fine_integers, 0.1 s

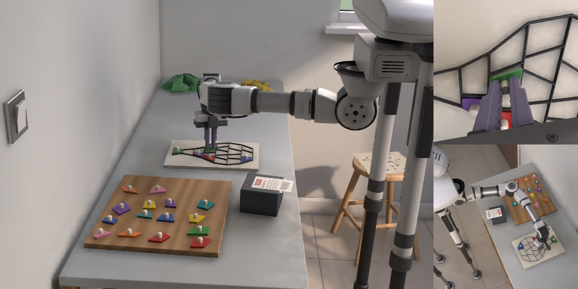R 634 -452 41, -1 0 -100, -97 -26 1, 11. Base. Camera 579 1520 851, 2 -92 -38, -100 -2 2
63360,-45208,4055,24888,-19101,-55,1111,0,0,0

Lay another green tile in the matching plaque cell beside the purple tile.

63360,-45208,3455,24888,-19109,-48,609,-23,7,1
